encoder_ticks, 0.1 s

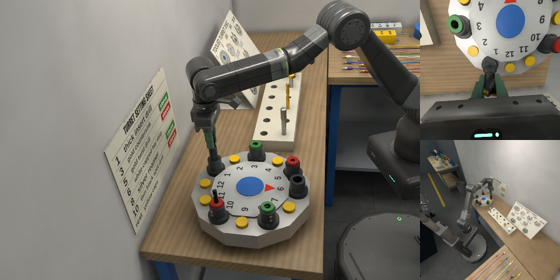R joints -5 50 44 0 85 27, 724 -13 188, 1 0 -100, 39 92 0, 20. Torso joints 454. Base. Camera 781 919 895, -5 -80 -60, -98 16 -13
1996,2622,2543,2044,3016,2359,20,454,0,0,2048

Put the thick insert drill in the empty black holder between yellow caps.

1996,2622,2548,2045,3010,2359,1,454,0,0,2048
